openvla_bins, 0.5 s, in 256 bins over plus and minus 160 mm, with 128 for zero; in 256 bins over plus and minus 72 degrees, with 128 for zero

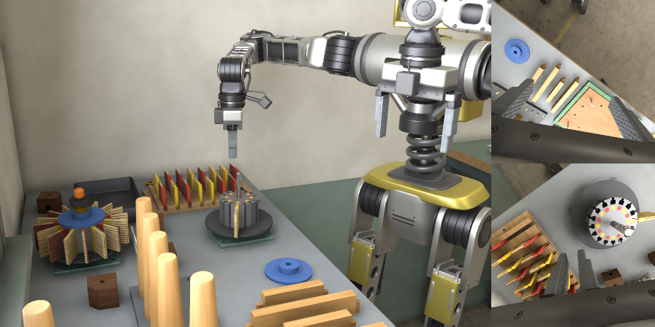R -33 -30 1315, 0 95 32, 3 32 -95, 15. L 280 -44 864, 0 95 33, 69 24 -69, 110. Base. Camera 585, 0 -95 -32

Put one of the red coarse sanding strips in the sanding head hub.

124 132 196 128 200 153 35 128 128 128 128 128 128 255 128 128 128
